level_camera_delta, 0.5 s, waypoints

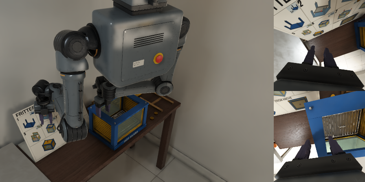R -124 972 1175, 0 100 0, 65 0 76, 60. L -408 946 1044, 0 100 0, 97 0 25, 32. Base. Camera 1195, 4 57 82, 100 -7 0

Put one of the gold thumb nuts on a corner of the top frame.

R501480499500500500500 L500500500 B500500500
